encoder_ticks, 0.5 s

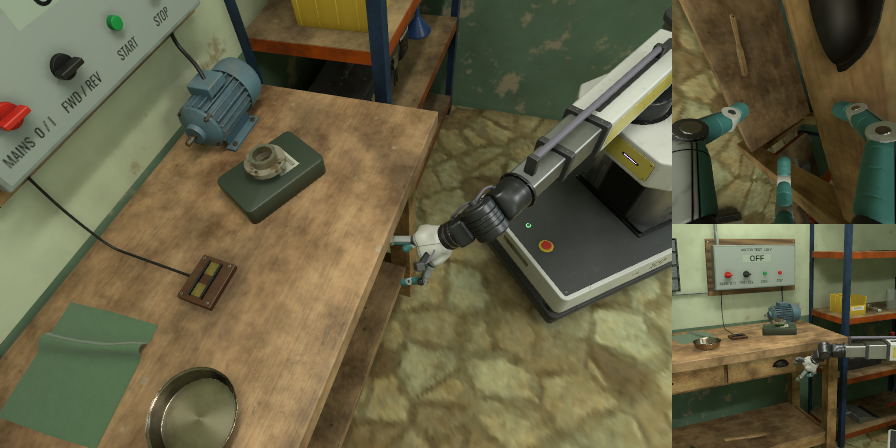R joints -18 87 87 -36 -62 117, 783 109 -15, 62 -35 -71, -12 -93 35, 97, tips 0 -52 147, 54 37 146, -45 26 147. Torso joints 400. Camera 985 578 882, -10 -58 -81, -92 37 -15
1839,87,87,1633,1347,3383,97,0,-52,147,54,37,146,-45,26,147,400

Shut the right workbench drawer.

1849,89,89,1638,1351,3376,100,0,-53,147,55,39,145,-45,26,147,400
